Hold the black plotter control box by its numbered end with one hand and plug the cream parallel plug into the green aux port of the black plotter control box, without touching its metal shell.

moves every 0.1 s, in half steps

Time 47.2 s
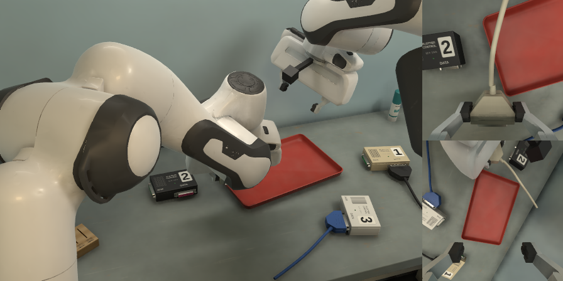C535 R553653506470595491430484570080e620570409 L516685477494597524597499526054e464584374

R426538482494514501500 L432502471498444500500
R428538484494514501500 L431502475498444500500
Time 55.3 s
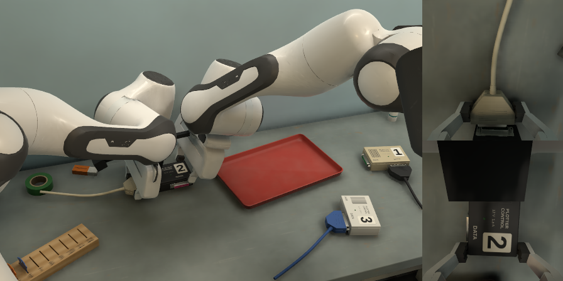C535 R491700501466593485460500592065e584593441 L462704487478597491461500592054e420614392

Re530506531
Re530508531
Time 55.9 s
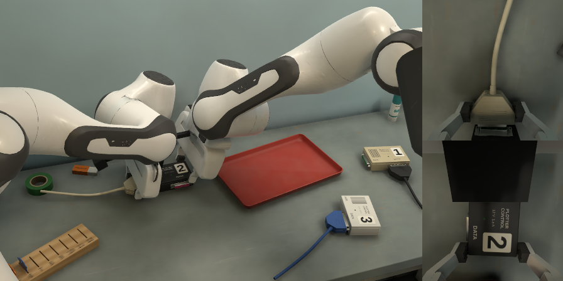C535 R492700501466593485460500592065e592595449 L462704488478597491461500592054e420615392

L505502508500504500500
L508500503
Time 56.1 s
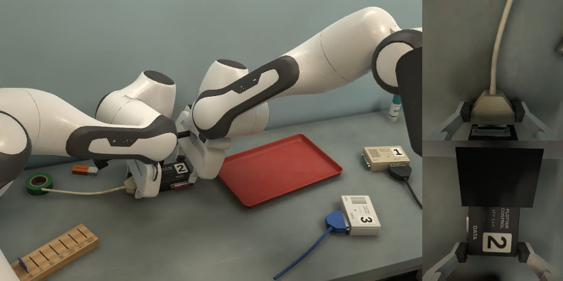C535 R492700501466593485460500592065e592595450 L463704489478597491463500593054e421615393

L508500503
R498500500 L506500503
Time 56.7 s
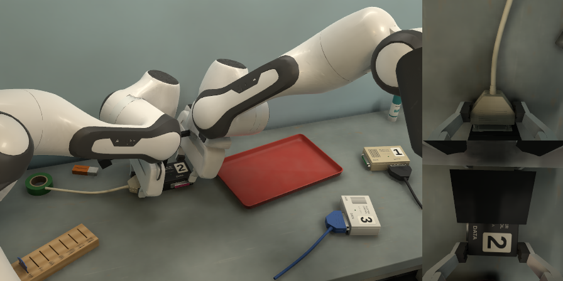C535 R491700501466593485460500592065e592595450 L464704490478597491463500593054e421617394

R476506486 L533500508
R474506483 L535500510502502498500
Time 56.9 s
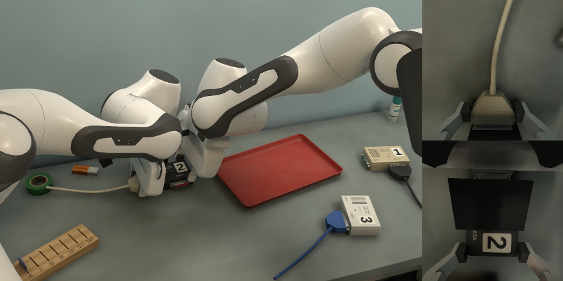C535 R491700502467593485461500592065e591596450 L465704490477597490463500593054e422617395

L535500508
R476506479
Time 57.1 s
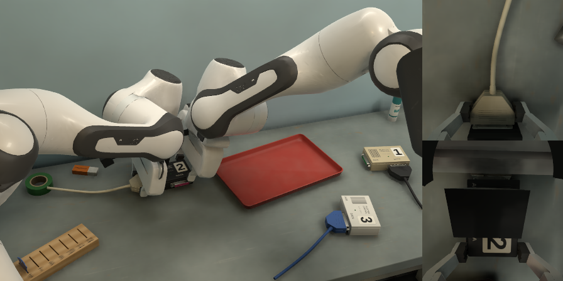C535 R491700502467593486461500592065e591596450 L465704490477597490463500593054e423617395

hold
hold
R486504483 L518500502
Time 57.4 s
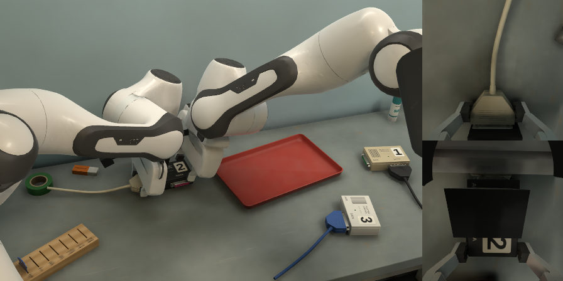C535 R491700502467593486461500592065e591596450 L465704490477597490463500593054e423617395

R497502488498498502500 L508500499502502498500
R503500490498498502500 L500500496500500500500
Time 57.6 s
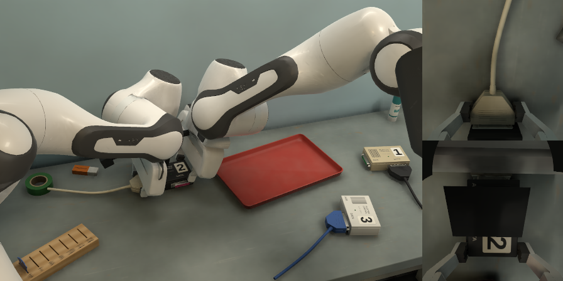C535 R491700501466593486461500592065e592595450 L466704490478597491463500593054e422617395

R506500495 L494500497
R506500499
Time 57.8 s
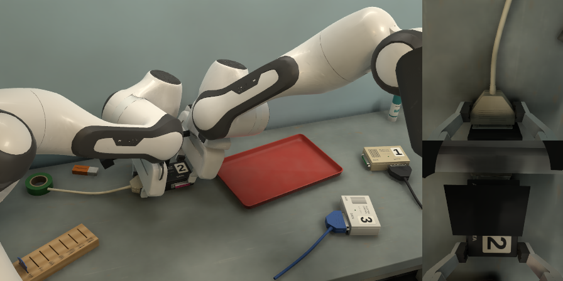C535 R492700501466593486462500592065e592595449 L466704490478597491463500593054e422616394

L490500499
R506500501500498500500
hold
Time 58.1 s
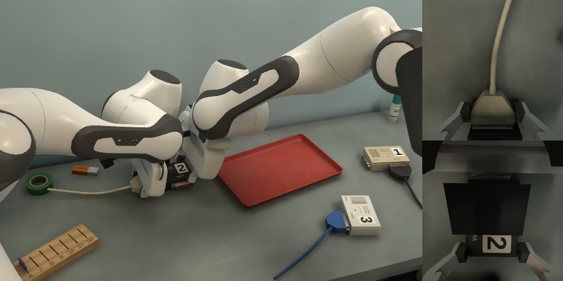C535 R492700501465593486462500592065e592595449 L466704489478597491463500593054e422616394

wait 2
R502500500500498500500 L494500503
R500500500500498500515 L496502502500500500526
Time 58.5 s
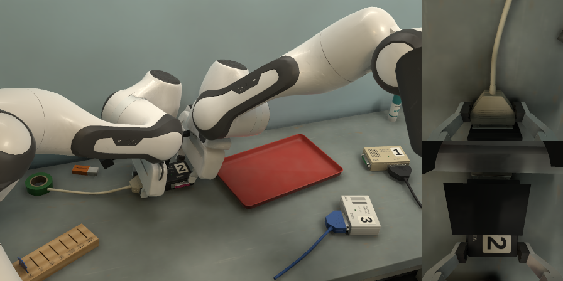C535 R492700501465593486462500592065e592595449 L466704490478597491463500593054e422616394

R500500498 L498502502
hold
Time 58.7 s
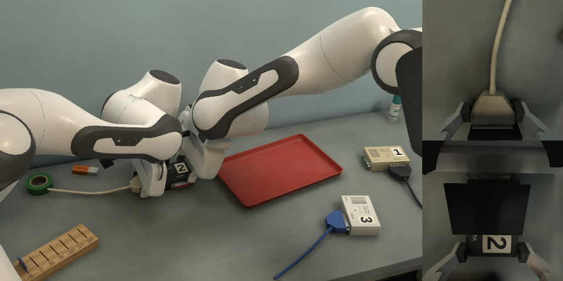C535 R491700501466593486462500592065e592595449 L466704490478597491463500593054e422616394

R500500498
hold
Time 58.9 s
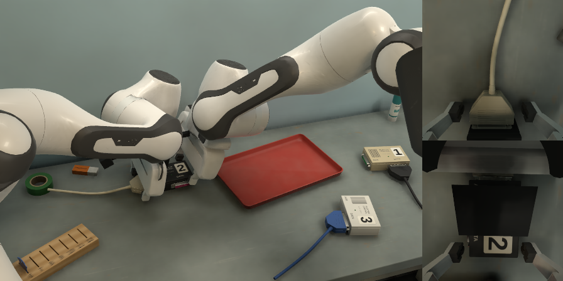C535 R491700500466593485461500592080e592595449 L465704490478597491463500593080e422616394

hold
R500498500 L500496500
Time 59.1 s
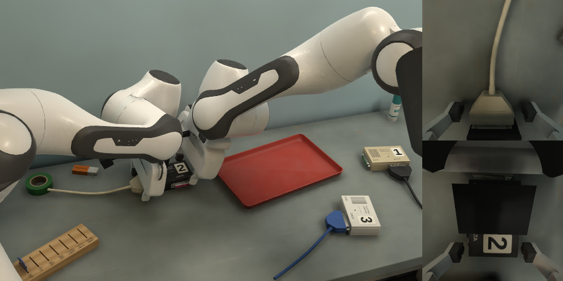C535 R491700501466593485461500592080e592595450 L466704490478597491463500593080e422616394

R502484500 L498484500
R506468503 L498466498
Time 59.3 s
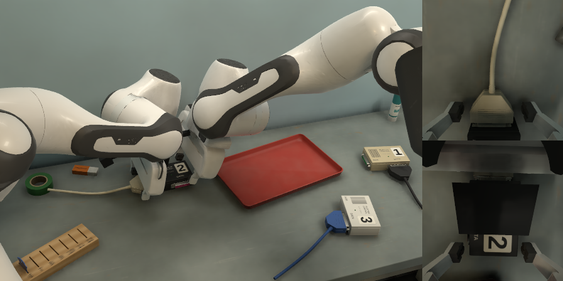C535 R492699501466593485461500592080e593594449 L465703490478597491463500593080e422616394

R515448506 L489446495
R525436511 L477434490e487470475
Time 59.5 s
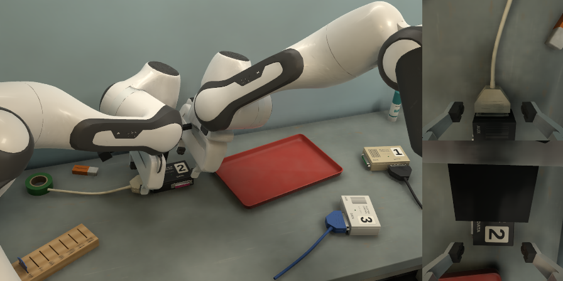C535 R493694501465593485461500592080e594591447 L465697489478597491463500593080e422613392

R534432514 L464432486e481470470
R536442514 L460442484
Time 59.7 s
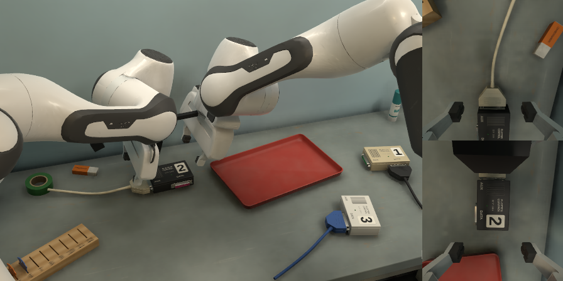C535 R497686503465593486461500592080e598588444 L461690488478597491463500593080e420609388

R532458513 L466458488
R521472510 L475474491
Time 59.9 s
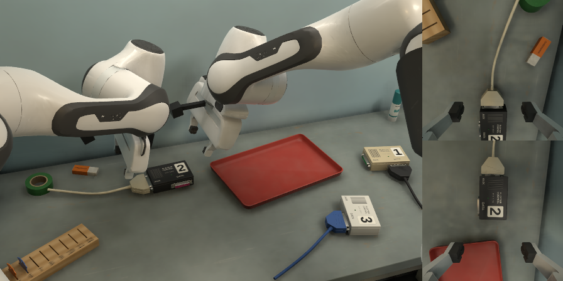C535 R500681504465593486461500592080e600585441 L457684486478597492463500593080e418606385

R511488507 L485490496
L496498498
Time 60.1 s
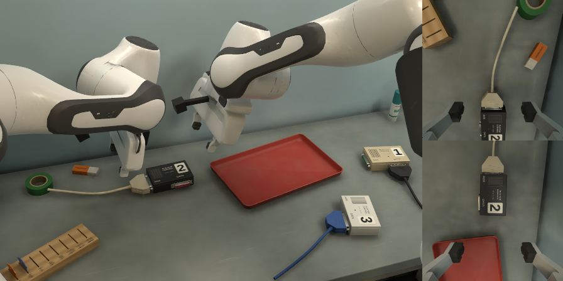C535 R502679505465593485461500592080e601584441 L455683486478597491463500593080e418605384

L500500500
hold
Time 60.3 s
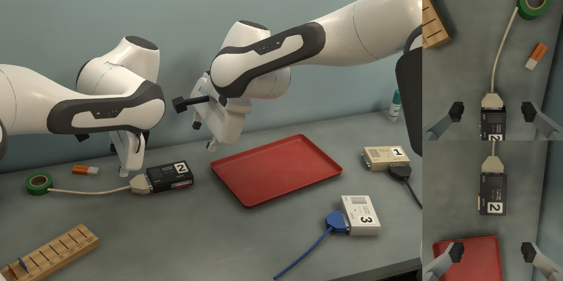C535 R502679505465593485461500592080e601584441 L455683486478597491463500593080e418605384

hold
R500500500
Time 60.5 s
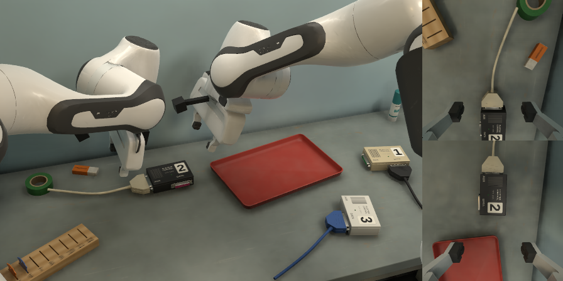C535 R502679505465593485461500592080e601584441 L455683486478597491463500593080e418605384

hold
hold
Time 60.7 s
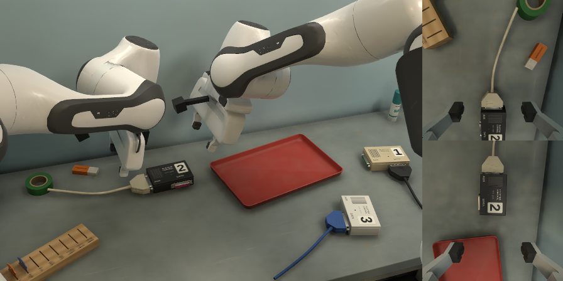C535 R502679505466593485461500592080e601584441 L455683486478597491463500593080e418605384

hold
hold
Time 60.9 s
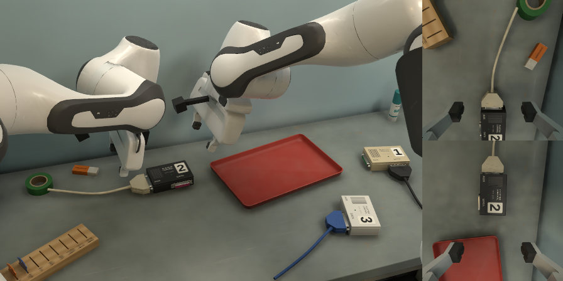C535 R502679505466593485461500592080e601584441 L455683486478597491463500593080e418605384

done
